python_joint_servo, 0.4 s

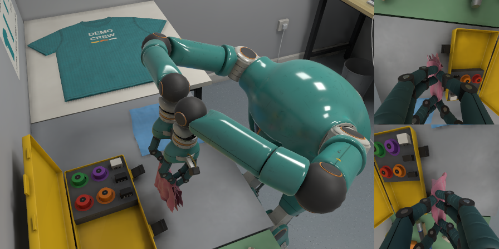R joints 139 47 -72 93 -78 98 87, 513 -11 970, 16 2 -99, -98 16 -16, 0, tips 0 -8 146, 12 5 146, -12 4 147. L joints 148 59 -88 98 -69 87 63, 521 66 968, 16 -5 -99, 98 -13 16, 0, tips 0 7 145, 12 -5 146, -12 -4 146. Torso joints 310. Base. Camera 750 549 1689, -34 -63 -70, -88 48 0
right.servo_j([2.422, 0.824, -1.256, 1.625, -1.357, 1.707, 1.519])
right.gripper.move(0.000)
right.move_thumb(0.000, -0.008, 0.146)
right.move_index(0.012, 0.005, 0.146)
right.move_middle(-0.012, 0.004, 0.147)
left.servo_j([2.574, 1.025, -1.527, 1.716, -1.210, 1.513, 1.099])
left.gripper.move(0.000)
left.move_thumb(0.000, 0.007, 0.145)
left.move_index(0.012, -0.005, 0.146)
left.move_middle(-0.012, -0.004, 0.146)
torso.move(0.310)
base.move(0.000, 0.000, 0.000)

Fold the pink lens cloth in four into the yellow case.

right.servo_j([2.422, 0.825, -1.256, 1.626, -1.356, 1.707, 1.520])
right.move_thumb(0.000, 0.013, 0.135)
right.move_index(0.012, -0.010, 0.139)
right.move_middle(-0.012, -0.012, 0.138)
left.servo_j([2.575, 1.026, -1.527, 1.717, -1.210, 1.513, 1.099])
left.move_thumb(0.000, -0.012, 0.134)
left.move_index(0.012, 0.008, 0.139)
left.move_middle(-0.012, 0.010, 0.139)
base.move(0.015, 0.011, 0.000)
